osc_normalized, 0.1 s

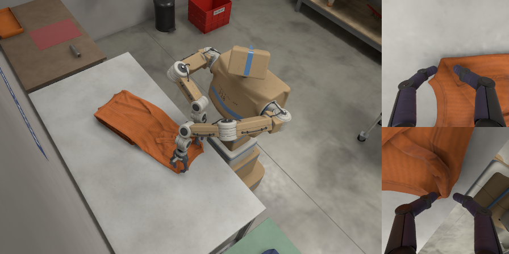R 299 3 45, -4 10 -99, -91 -41 -1, 28, tips 0 -23 146, 0 22 147. L 506 71 36, 17 5 -98, 29 -96 0, 28, tips 0 23 146, 0 -22 146. Base. Camera 961 724 1558, -36 -45 -82, -80 60 3

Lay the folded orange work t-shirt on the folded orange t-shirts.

[-0.001, 0.005, -0.025, 0.000, 0.000, 0.000, 0.55, 0.000, 0.000, 0.000, 0.000, 0.000, 0.000, 0.000, 0.001, -0.024, 0.000, 0.000, 0.000, 0.55, 0.000, 0.000, 0.000, 0.000, 0.000, 0.000, 0.000, 0.000, 0.000]
